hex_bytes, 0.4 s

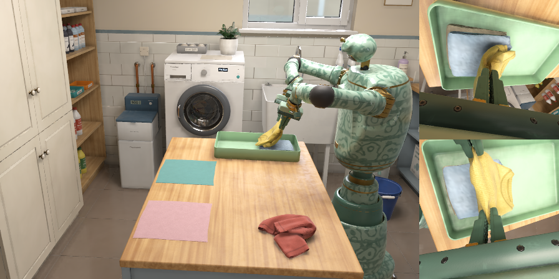R 370 617 1900, -31 92 -24, -95 -30 6, 6. L 362 618 1795, -27 92 29, -95 -31 8, 3. Base. Camera 778, 0 36 93, 100 -1 0

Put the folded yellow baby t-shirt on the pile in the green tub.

7BA62591B6D97E87B1F4285462091D6CC803855FC9800800800
